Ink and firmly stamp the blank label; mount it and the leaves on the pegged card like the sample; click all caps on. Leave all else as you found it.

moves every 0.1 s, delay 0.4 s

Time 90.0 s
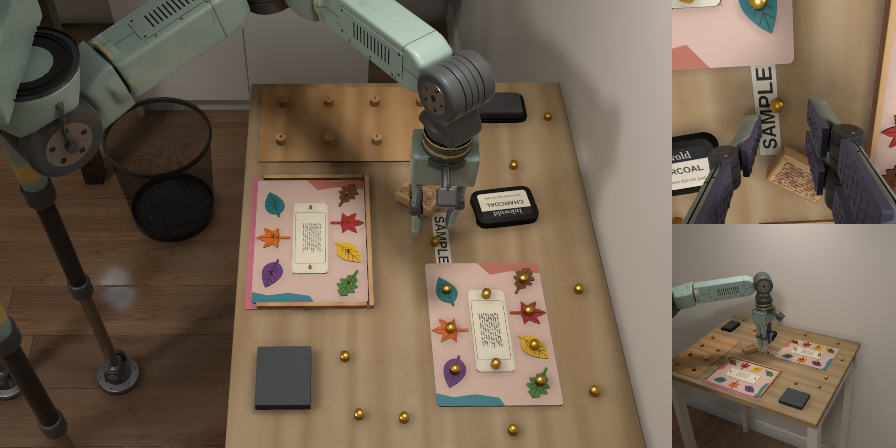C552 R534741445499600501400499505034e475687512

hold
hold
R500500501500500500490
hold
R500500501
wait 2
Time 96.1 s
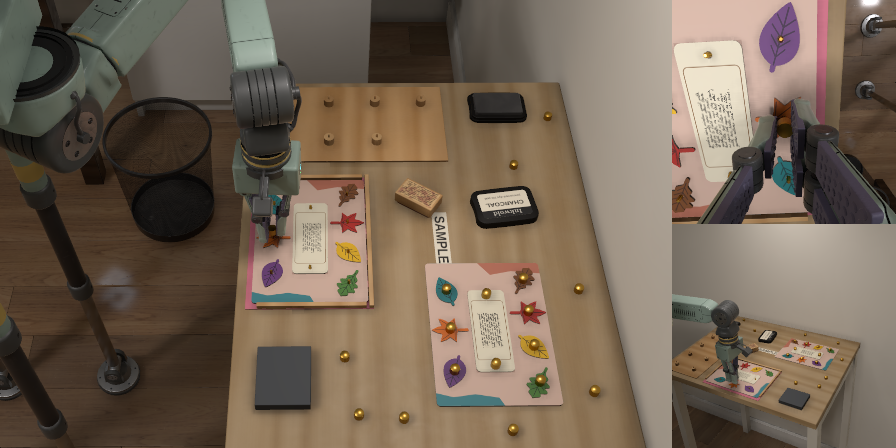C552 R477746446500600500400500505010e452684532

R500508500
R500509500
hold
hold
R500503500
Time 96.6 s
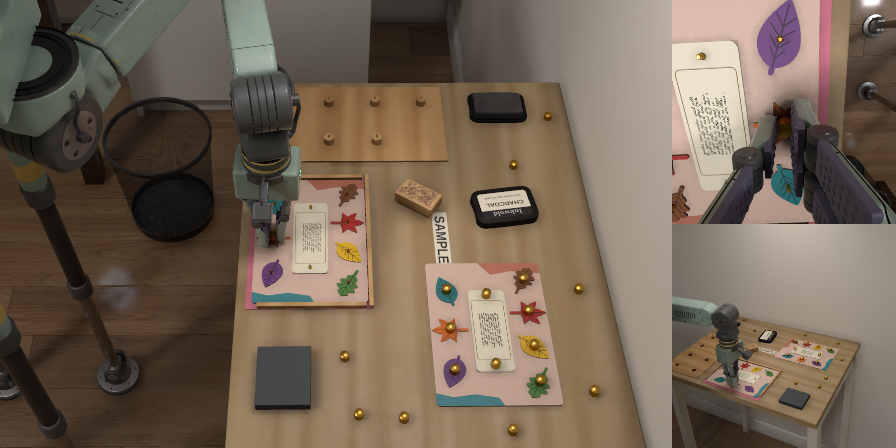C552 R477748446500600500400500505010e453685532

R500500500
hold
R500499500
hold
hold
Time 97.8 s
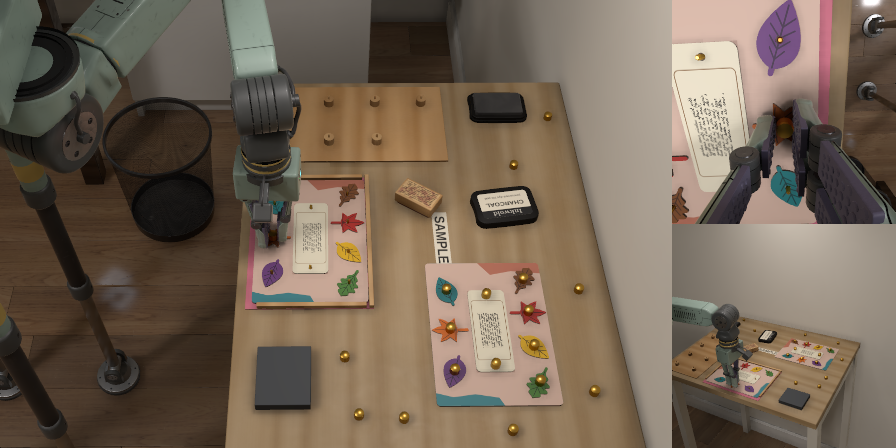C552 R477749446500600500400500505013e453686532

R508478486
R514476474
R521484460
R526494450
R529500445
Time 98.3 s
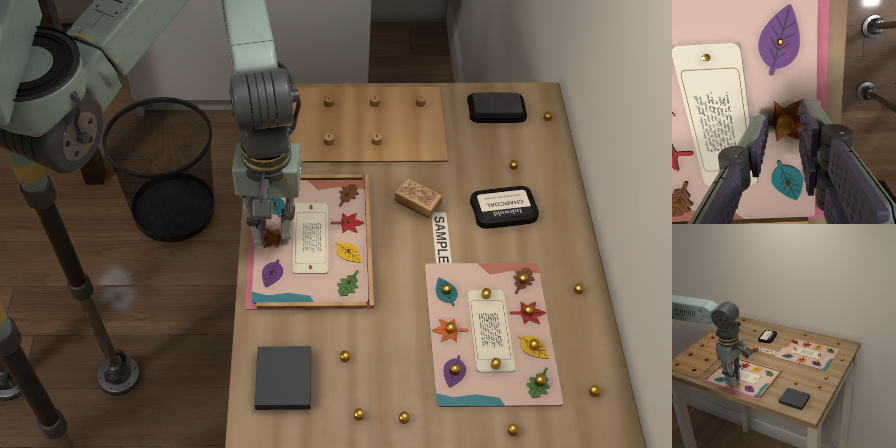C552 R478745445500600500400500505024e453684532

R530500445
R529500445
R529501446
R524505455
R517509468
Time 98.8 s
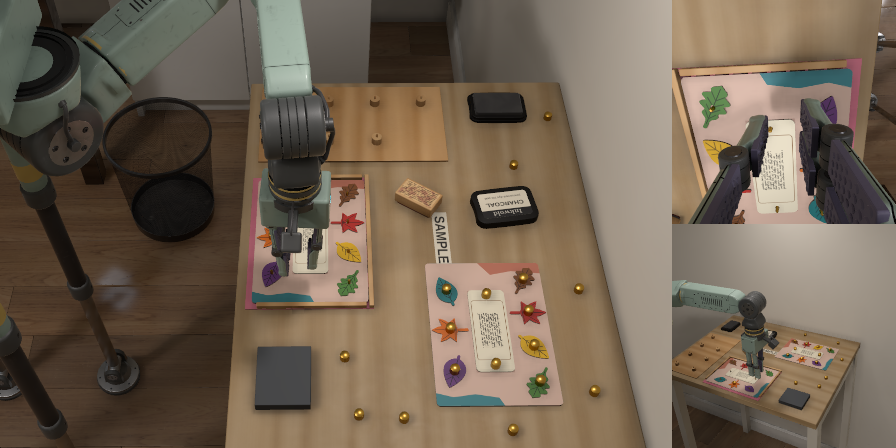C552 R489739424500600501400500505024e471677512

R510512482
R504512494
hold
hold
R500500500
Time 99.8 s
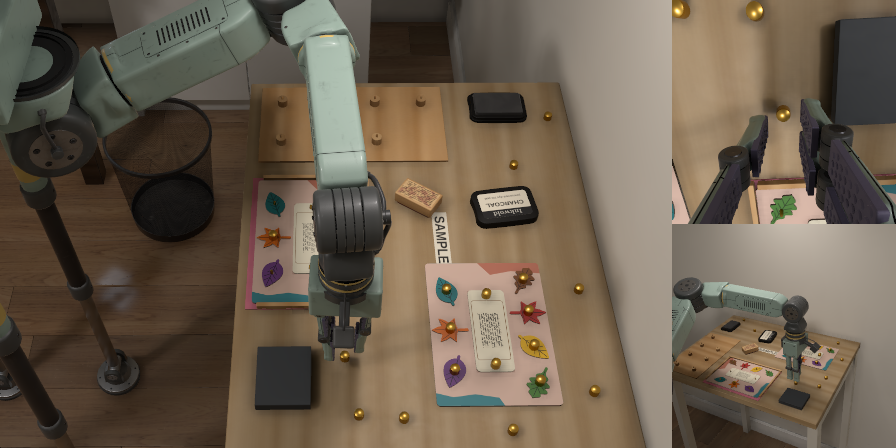C552 R503743397500600500400500505024e486679486

R500512500
R500509500
R500506500
R500503500
hold
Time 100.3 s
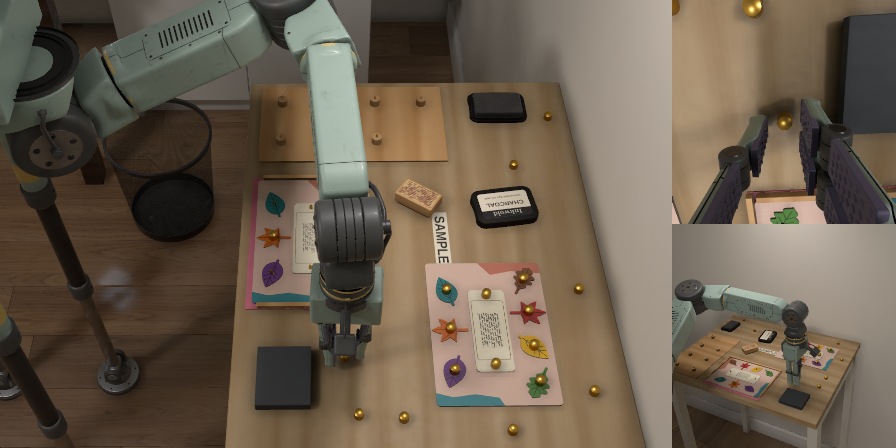C552 R503748397500600500400500505024e486681486

hold
hold
R500500500500500500476
hold
hold
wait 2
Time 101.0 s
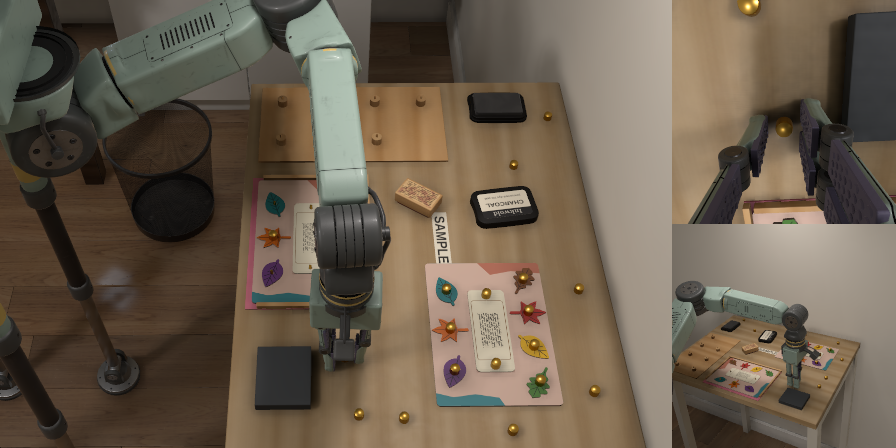C552 R503751397500600500400500505024e487682486

hold
hold
hold
R500496500
R499489501
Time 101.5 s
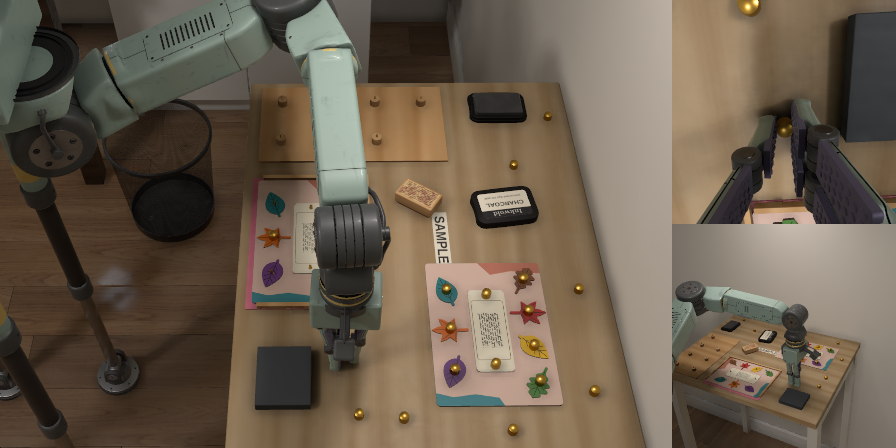C552 R503751397500600500400500505010e487682486

R494478507
R486469517e489489519
R477471530e488502531
R469483541e484509542
R465495547
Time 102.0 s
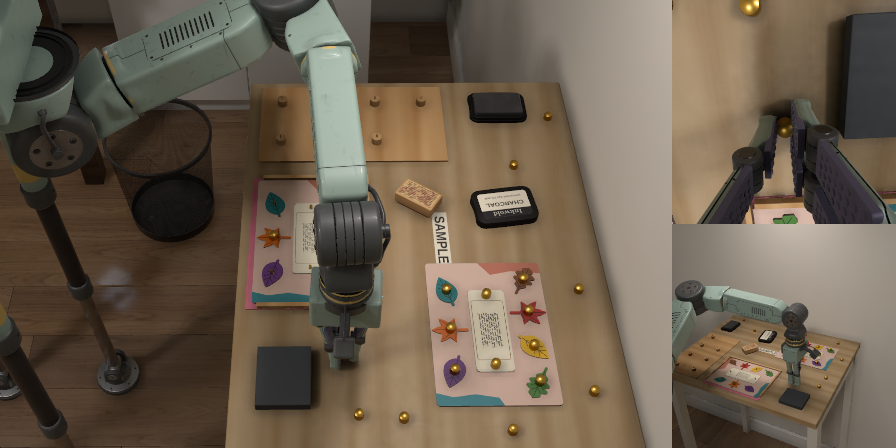C552 R503749398500600500400500505010e486681486

R462500549
R465502544
R471506536
R481509524
R491511512
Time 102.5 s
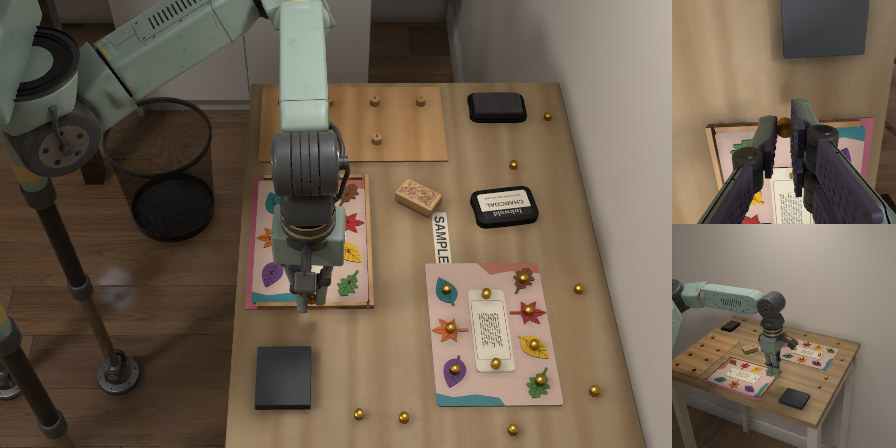C552 R490738414501600499400501505010e478681504

R497509504
R499505500
hold
hold
R501506500
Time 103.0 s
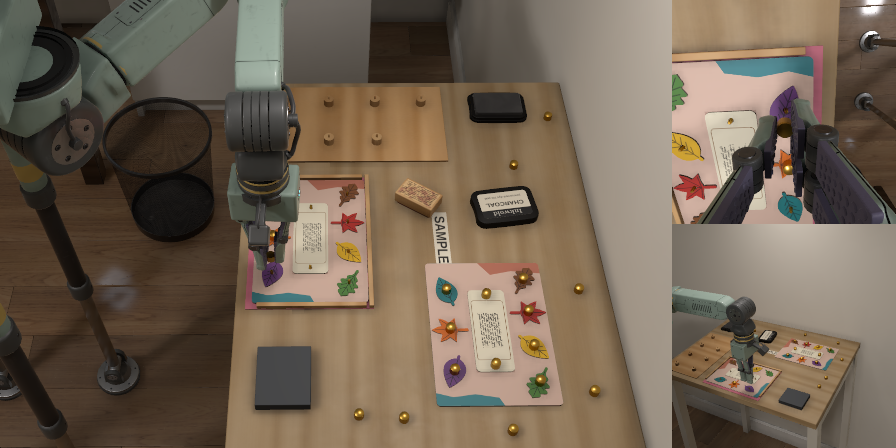C552 R478741430501600500400501505010e467684520

R501512500
R500514500
R500512500
R500509500
R500506499
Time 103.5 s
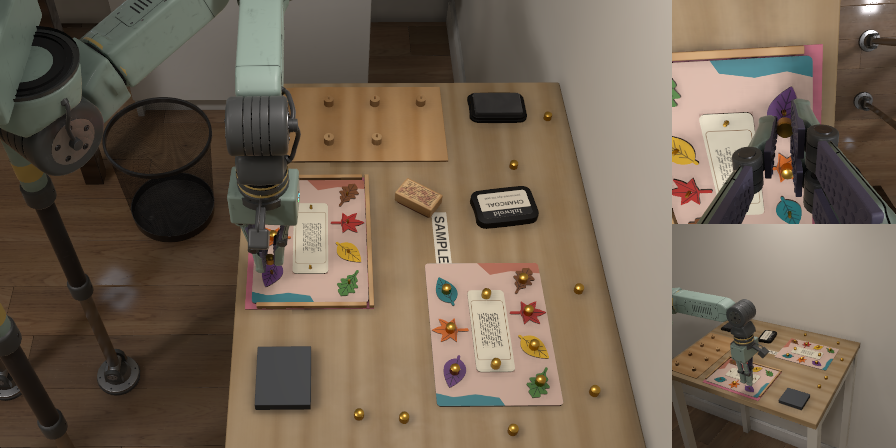C552 R478743430500600500400500505010e467684520

R500506500
R500507500
R500508500
R500509500
hold
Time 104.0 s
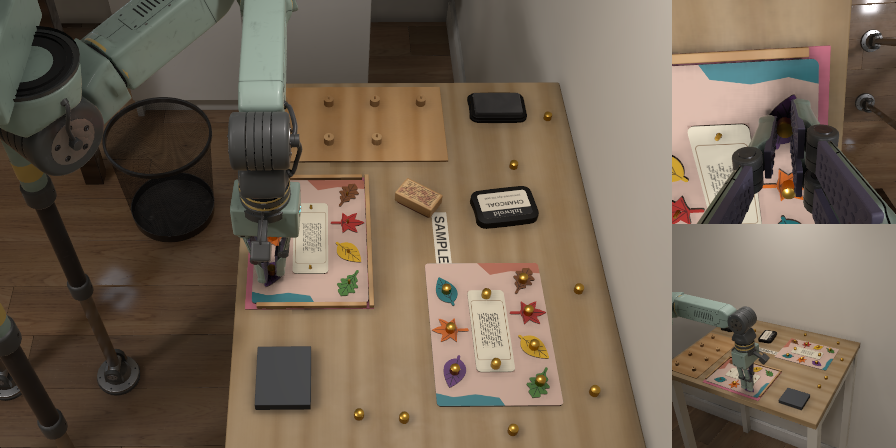C552 R478748430500600500400500505010e468687520

hold
R500504500
R500500500
hold
hold
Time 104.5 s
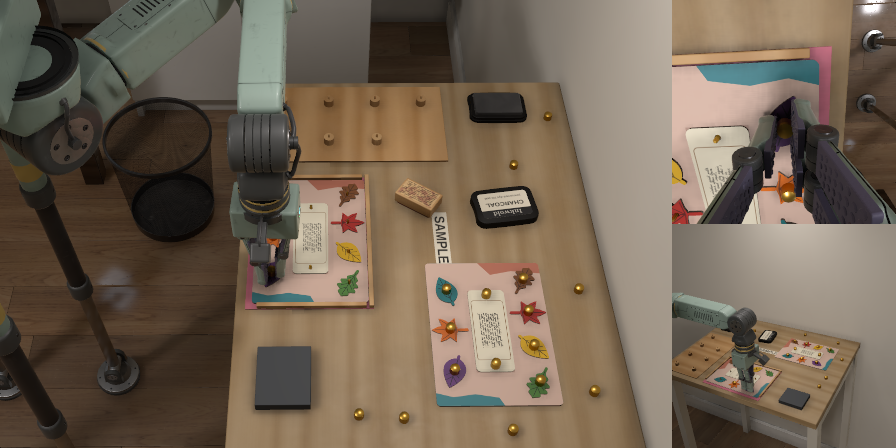C552 R478749430501600500400501505010e468687520

hold
R500500500500500500514
hold
hold
hold
hold
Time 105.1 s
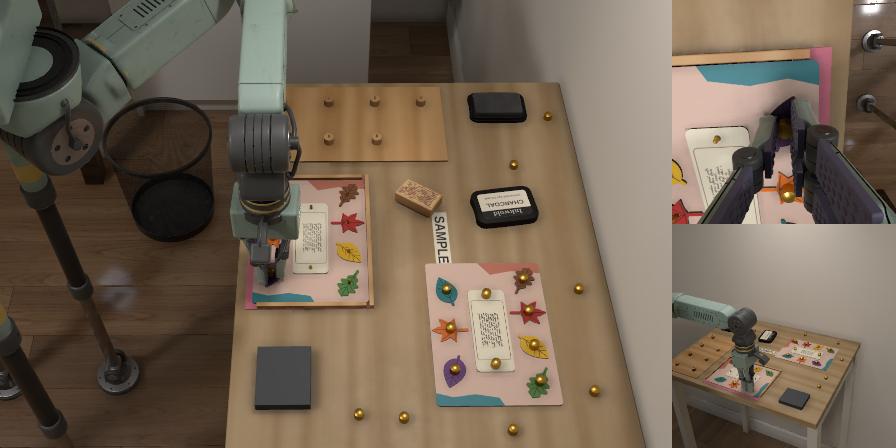C552 R478749430500600500400500505010e468687520

hold
R500494500
R500485500
R504478493
R511475480
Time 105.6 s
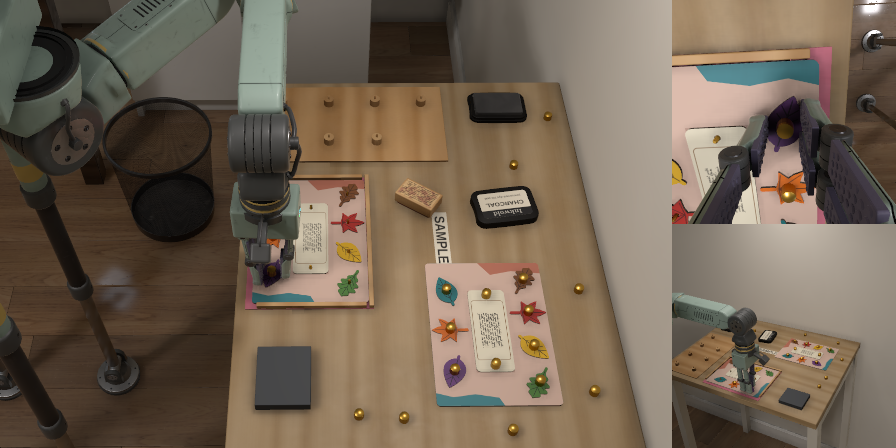C552 R478749430500600500400500505024e468687520

R520480465
R527491451
R532498442
R534500439
R533500440
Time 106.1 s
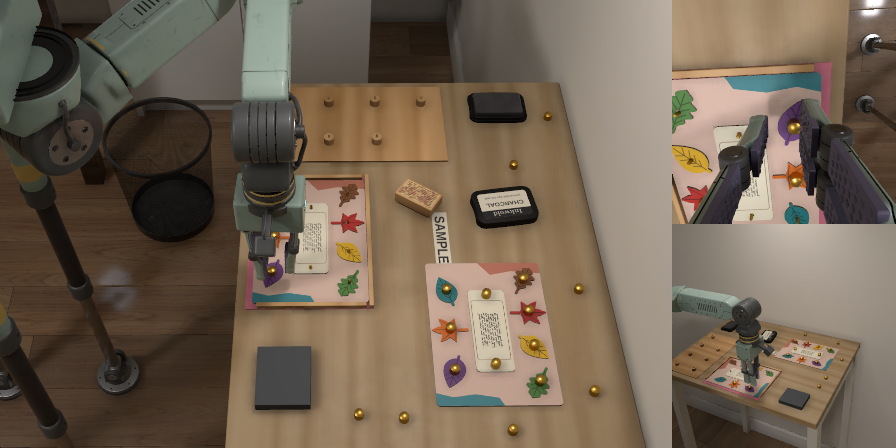C552 R481739425500600500400500505024e470683516

R533501440
R531503445
R527507453
R518511468
R509513483
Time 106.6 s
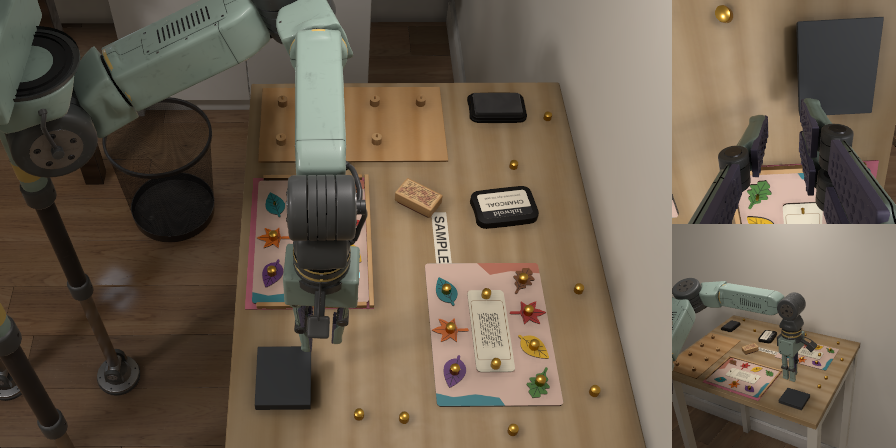C552 R497738395499600501400499505024e485680487

R503511495
R501506500
hold
hold
hold
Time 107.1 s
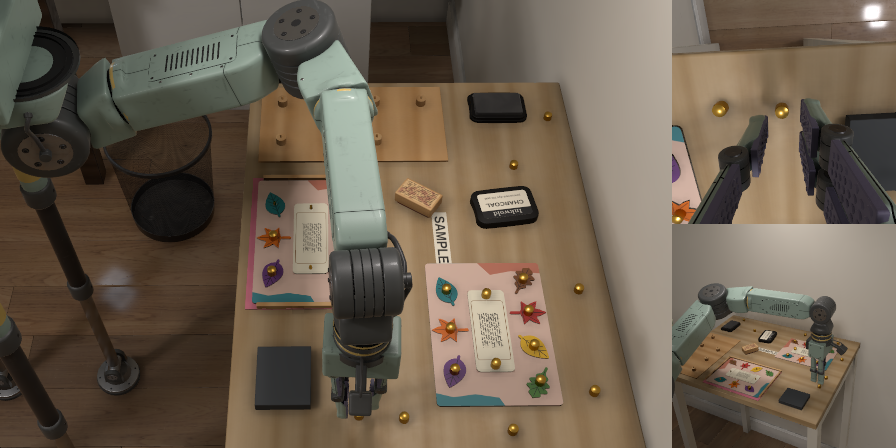C552 R507742377500600501400500505024e491683465

R501507500
R501513500
R501515501
R500512500
R500509500
R500506500
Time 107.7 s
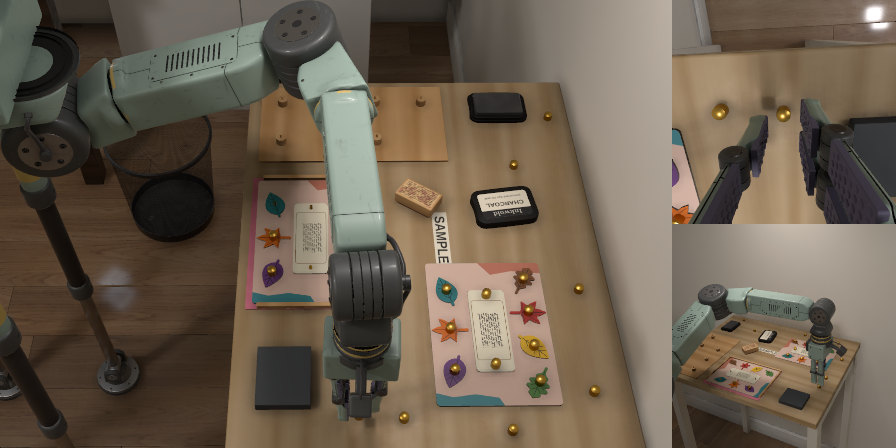C552 R507744377500600500400500505024e491684466

R500503500
hold
hold
R500500500500500500476
hold
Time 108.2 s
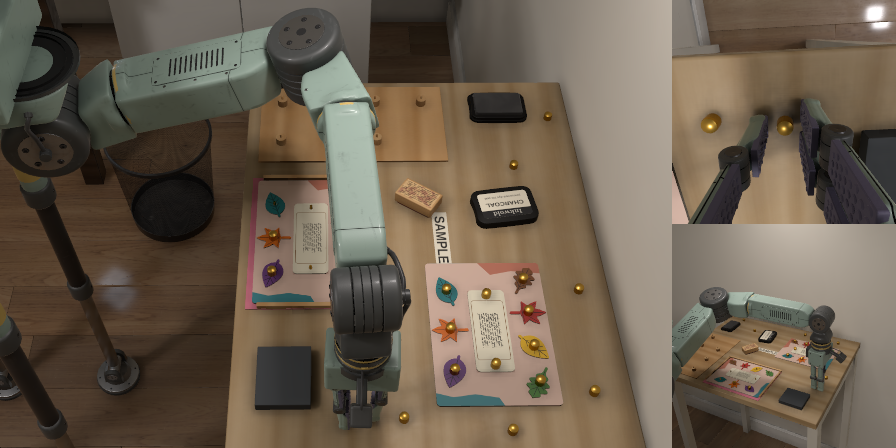C552 R507750377500600500400500505024e492687466

hold
hold
hold
hold
hold
hold
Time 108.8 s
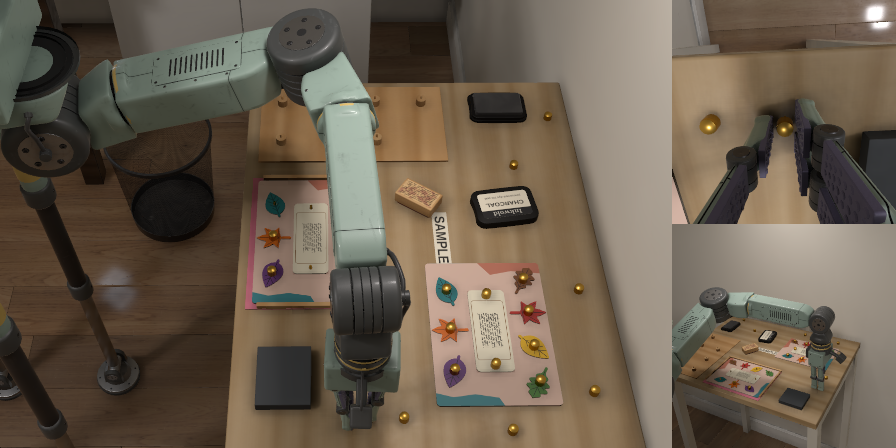C552 R507750377500600500400500505012e492687466

R500499500
R499492501
R498482505
R493468519
R488461535
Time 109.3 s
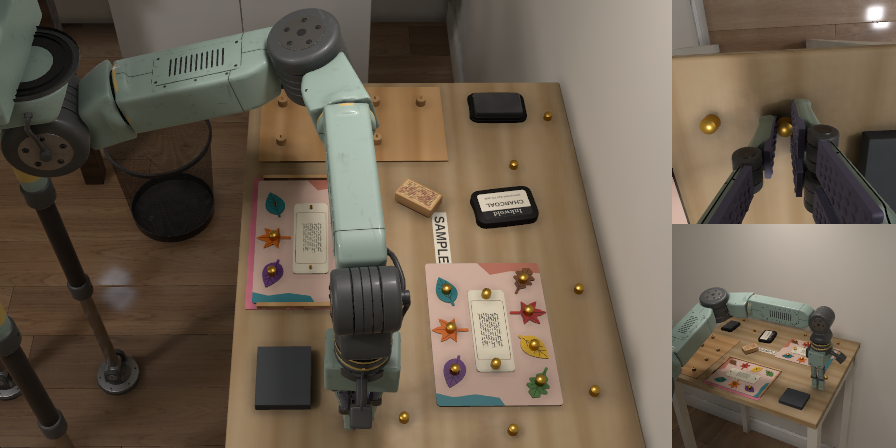C552 R507750377500600500400500505010e492687466

R482470551e486488550
R479487559e483496558
R478498563
R477500564
R477500564
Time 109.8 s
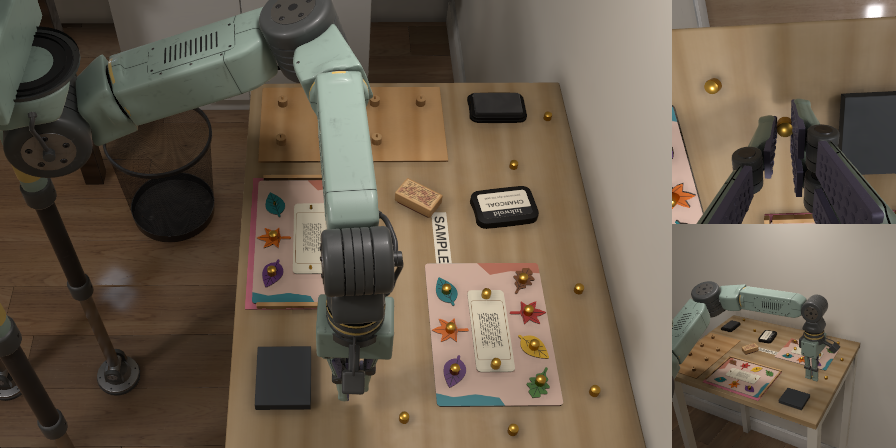C552 R504739385501600500400501505010e489680474

R477500565
R477501564
R477501564
R476501565
R477502562
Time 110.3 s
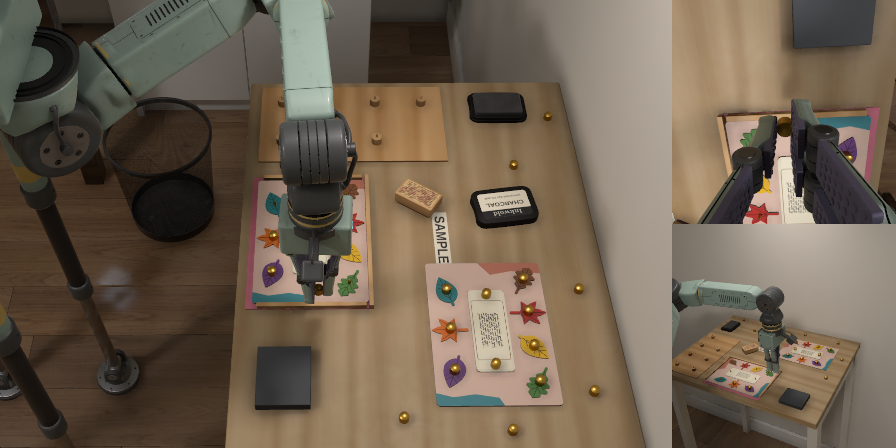C552 R494735413501600499400501505010e476680506

R481508552
R486514540
R492516523
R497513509
R499508502
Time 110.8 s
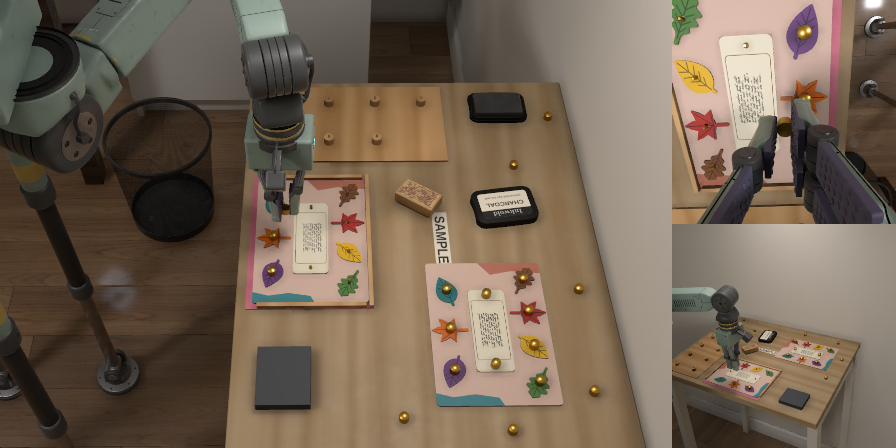C552 R481735450501600499400501505010e450687534

R500503500
hold
hold
R500506500
R500513500
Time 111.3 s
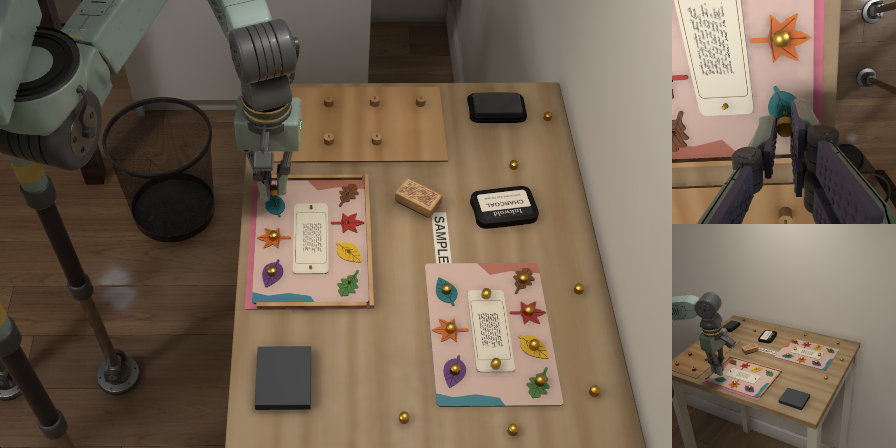C552 R477741461501600500400501505010e439694542

R500514500
R500512500
R500508500
R500506500
R500506500
R500507500
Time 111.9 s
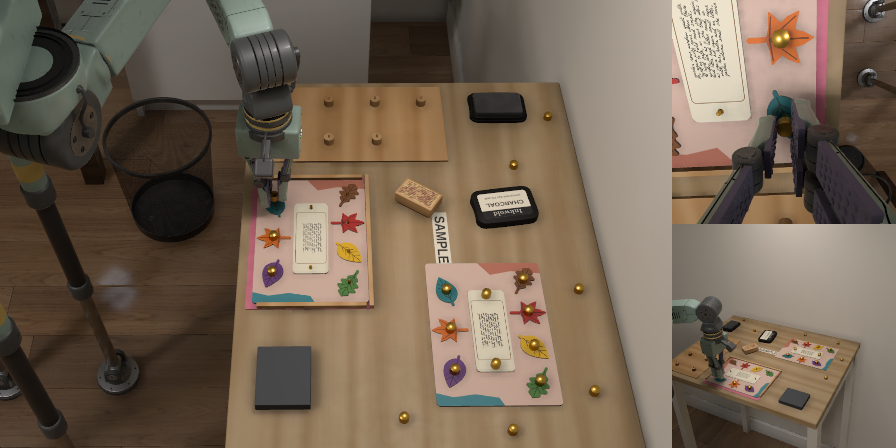C552 R477746461500600500400500505010e439696542

R500508500
R500508500
hold
hold
R500504500
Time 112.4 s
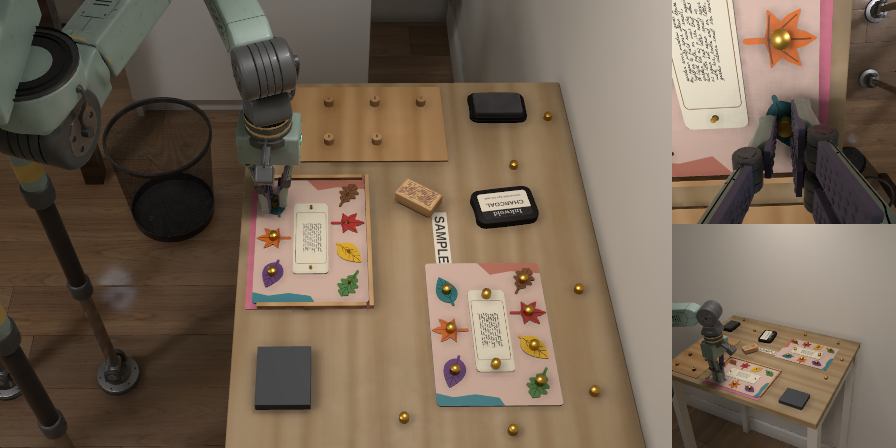C552 R477748461501600500400501505010e439697542

R500500500
hold
hold
hold
R500500500500500500514
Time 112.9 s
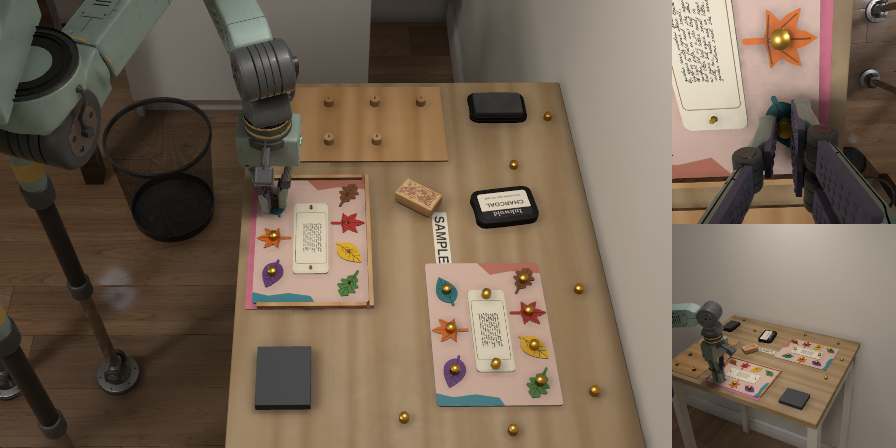C552 R477749461501600500400501505010e439697542

hold
hold
hold
hold
hold
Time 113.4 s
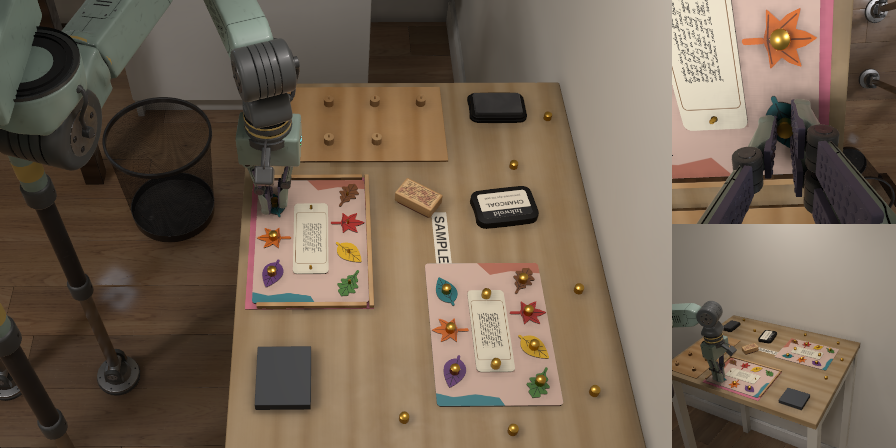C552 R477749461501600500400501505011e439697542

R501495500
R503486501
R512477503
R528471506
R545475509e512476489
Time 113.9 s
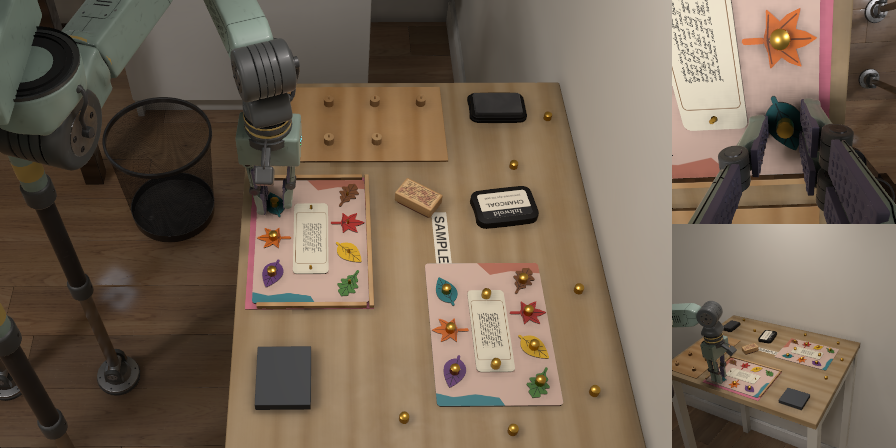C552 R477749461501600500400501505024e439697542

R558487513e517479487
R566496515
R568500516
R569501516
R568501515
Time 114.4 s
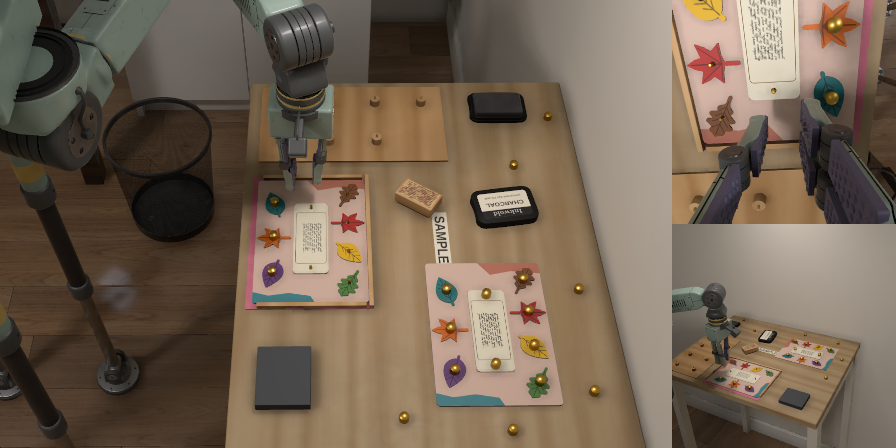C552 R492737464500600500400500505024e442690540

R570501515
R568501515500500499500
R569501516
R568501516
R563504514
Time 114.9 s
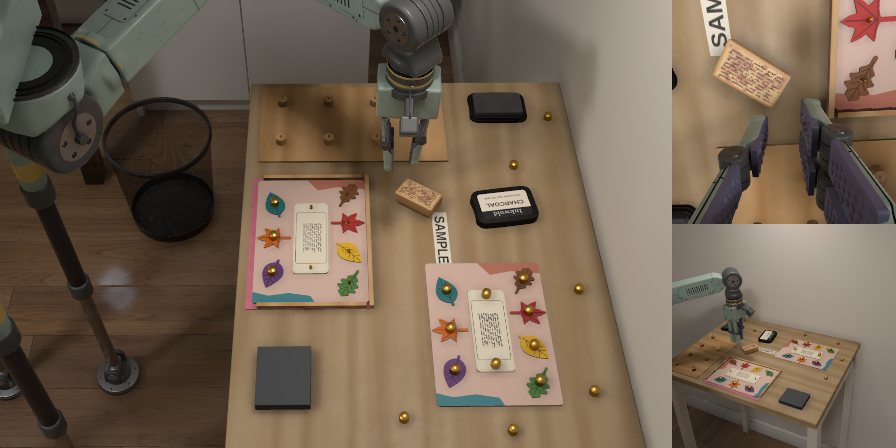C552 R527736472499600500400499505024e457689530

R553511512
R537516508
R519517505
R506513502
hold
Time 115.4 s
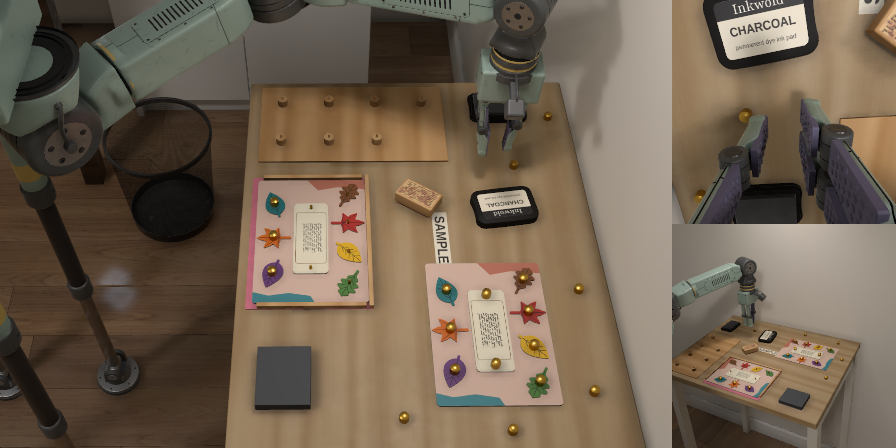C552 R561737479498600499400499505024e476690511

hold
hold
R501501499
hold
hold
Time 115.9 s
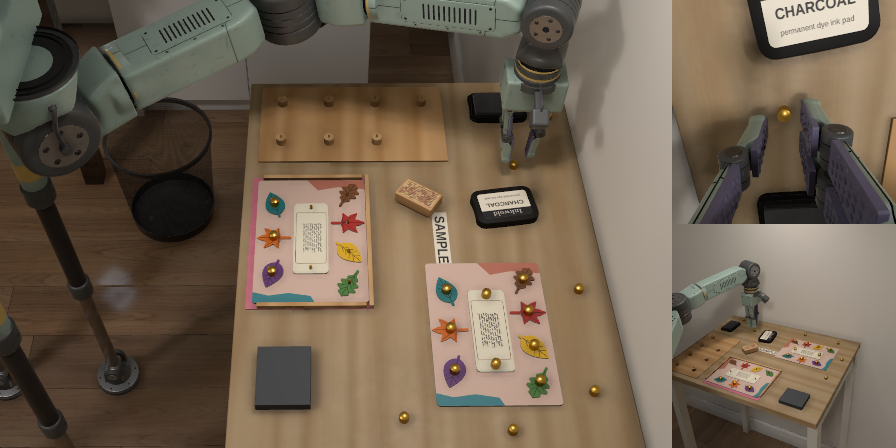C552 R569743481500600500400500505024e482694504

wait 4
R499507501
R498514502
R499516502
R500512501
R500508500
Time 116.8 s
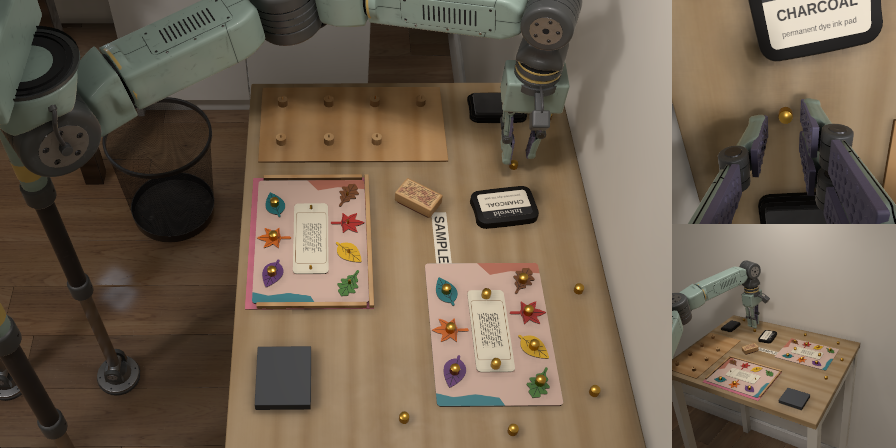C552 R569743481500600500400500505024e482694504

R500506500
hold
hold
hold
R500500500500500500476
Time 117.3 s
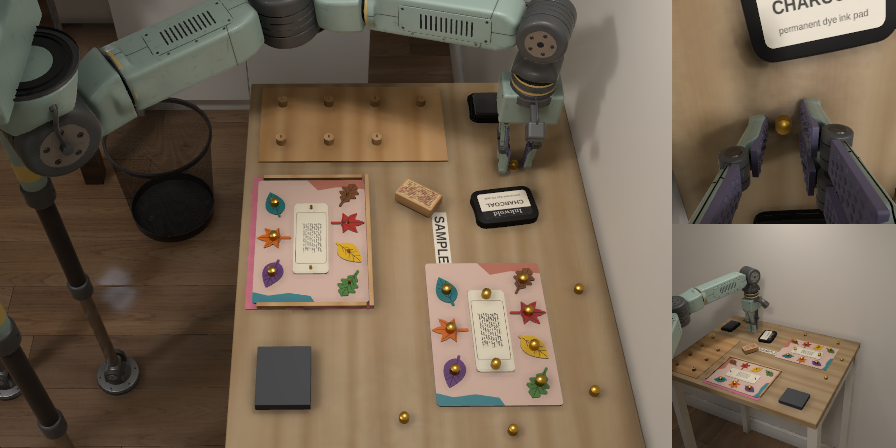C552 R568750481500600500400500505024e482697505

hold
hold
hold
hold
hold
